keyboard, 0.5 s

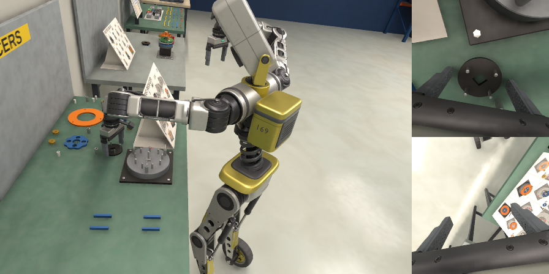R 106 471 1368, 0 100 0, -67 0 -74, 110. L -322 802 1016, 0 100 0, -35 0 -94, 101. Base. Camera 824, 7 56 82, 99 -12 0

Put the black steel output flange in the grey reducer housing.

L> f7
